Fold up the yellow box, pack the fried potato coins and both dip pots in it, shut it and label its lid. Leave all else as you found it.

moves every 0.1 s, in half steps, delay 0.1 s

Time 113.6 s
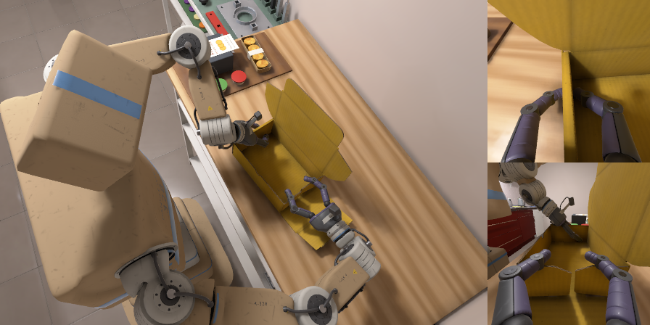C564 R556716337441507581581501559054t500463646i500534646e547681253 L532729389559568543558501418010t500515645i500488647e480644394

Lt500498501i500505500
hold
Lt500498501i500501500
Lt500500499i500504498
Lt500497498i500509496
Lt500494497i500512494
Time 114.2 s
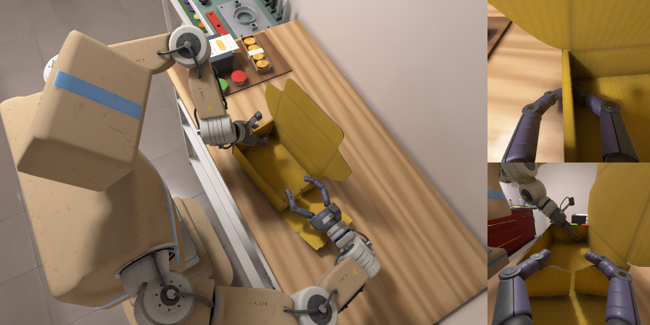C564 R556716337441507581581501559054t500463646i500534646e547681253 L532729389559569543558501418009t500514645i500489647e480644394

Li500512495
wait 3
Lt500493497i500514494
Lt500487494i500521489
Lt500485493i500524487
Li500524487
hold
hold
L500528504t500489496i500519491
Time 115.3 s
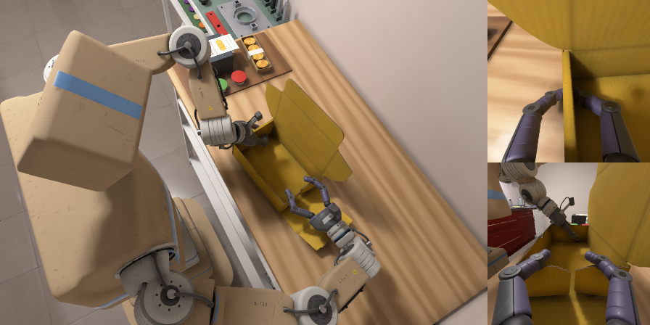C564 R556716337441507581581501559054t500463646i500534646e547681253 L532729389559569543558502419005t500512645i500491646e480644393

L502530504515496490500t500492497i500515493e516550459
L502534504t500494498i500512495
L502538504t500496498i500510495
L502544504514494489500t500497499i500509497
L503546505i500508497
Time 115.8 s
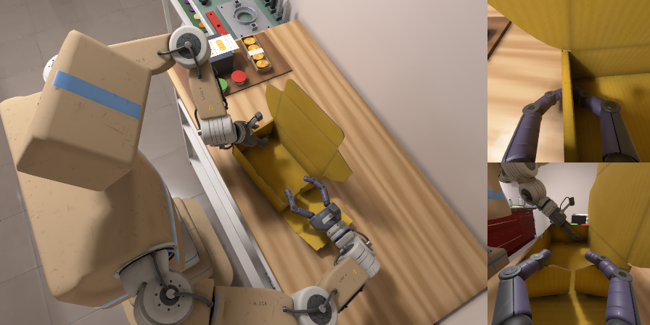C564 R556716337441507581581501559054t500463646i500534646e547681253 L532730388559569543557502418006t500512645i500490646e480645394

R503500501500500500500 L501500502500500500500t500498499i500508497
R503500501
hold
Li500507497
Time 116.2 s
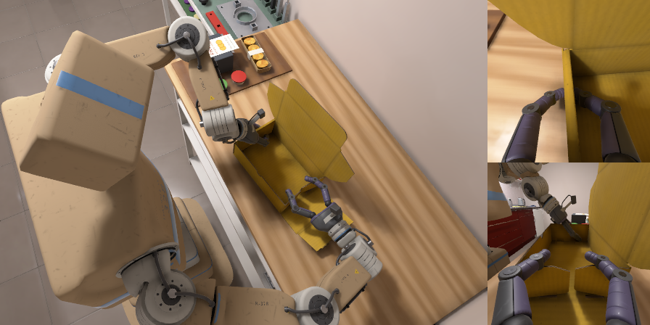C564 R557716337441508580581501559055t500462646i500534646e547680252 L533730388556573538556500417006t500512645i500490647e479644398

L496498497t500497499
Li500506498
R496504500 L497498499506498495500t500499500i500503499
R496508497 L498494496513494489500t500499500i500501500
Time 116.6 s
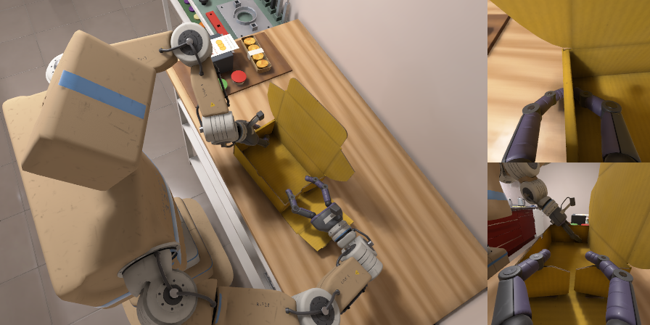C564 R557716337441507581581501559056t500462646i500535646e547680252 L533730388558570541557502418006t500513645i500490646e480644395

R497512495 L499492494516494488500t500502500i500498500
R496516493502500499500 Lt500503500i500497500
R497518495 L499500498506496495500
hold
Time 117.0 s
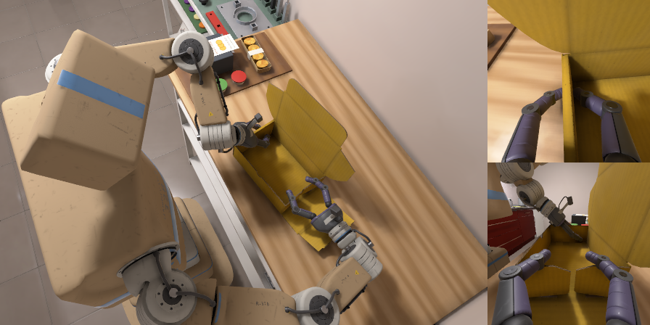C564 R557716336441507580581500559055t500464646i500535646e547680252 L533728388560565546558504419011t500515645i500488647e481646390

hold
R496518497
hold
hold
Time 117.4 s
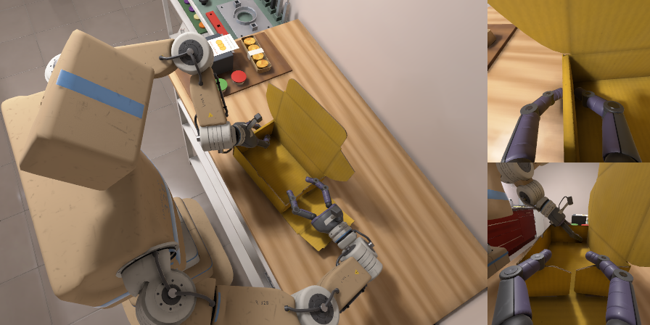C564 R557716336441507580580500559054t500464646i500535646e547680253 L533728388560565547559503419013t500516645i500487647e481646390

L500510500
L500518500
L500524500
L500528500t500499500i500497500e509540487
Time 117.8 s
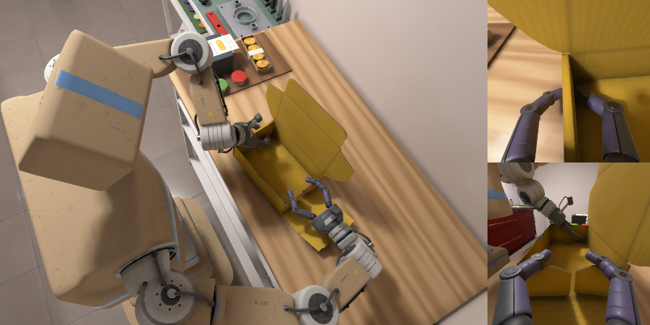C564 R557716336441507580580500559054t500465645i500535646e547680253 L533729388560566546559503419013t500516645i500487647e481646390

L500530500
L501532502
hold
hold
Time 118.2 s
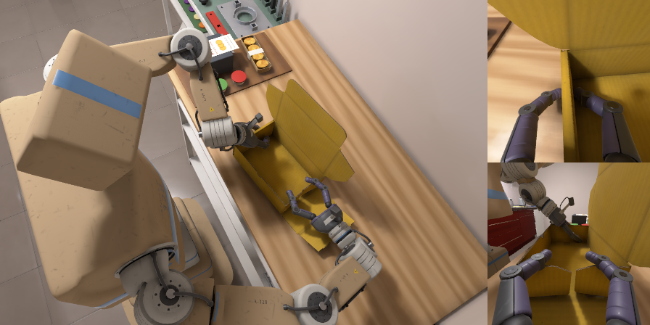C564 R557716336441507580580500559054t500465645i500535646e547680253 L533729387559569543558502418014t500515645i500485647e481647394

Lt500501501
hold
Lt500496501i500505500
Lt500495500
Lt500494500i500505500
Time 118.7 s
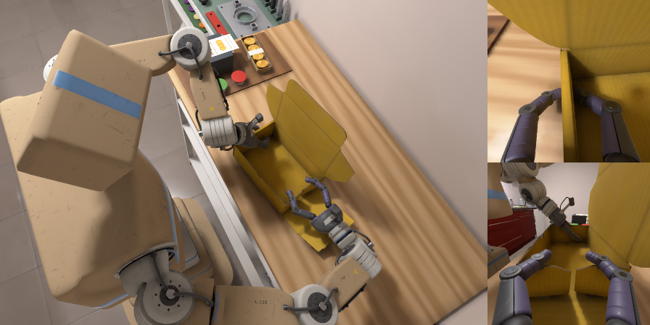C564 R557716336441507580580500559054t500465645i500535646e547680253 L533730387559569542557502418012t500514646i500486647e480647394

Lt500498499i500502499
Lt500495497i500506497
Lt500492496i500511495
Lt500491496i500512495
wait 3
Lt500488495i500516493
Lt500484493i500521490
hold
